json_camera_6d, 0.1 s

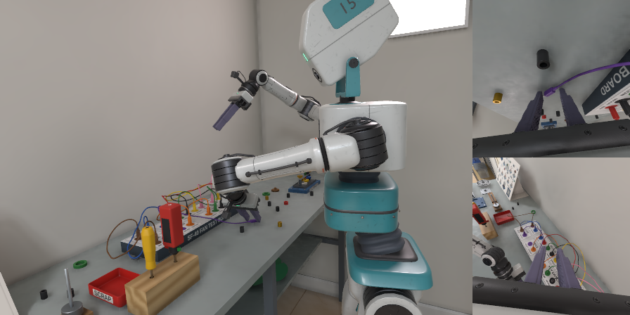R -72 -122 1269, -63 77 -10, -33 -14 94, 24. L 66 240 1281, 35 57 74, -90 -2 44, 38. Base. Camera 1324, -6 -98 -17
{"right": {"position": [-0.072, -0.122, 1.269], "rotation": [-0.708, -0.619, -0.339, -0.325, -0.141, 0.935], "gripper": 0.024}, "left": {"position": [0.066, 0.240, 1.281], "rotation": [-0.265, 0.820, -0.508, -0.899, -0.020, 0.438], "gripper": 0.038}, "base": [0.000, 0.000, 0.000]}

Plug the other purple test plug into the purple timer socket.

{"right": {"position": [-0.072, -0.122, 1.269], "rotation": [-0.708, -0.620, -0.339, -0.325, -0.141, 0.935], "gripper": 0.024}, "left": {"position": [0.066, 0.244, 1.281], "rotation": [-0.268, 0.819, -0.508, -0.899, -0.024, 0.436], "gripper": 0.038}, "base": [0.000, 0.000, 0.000]}
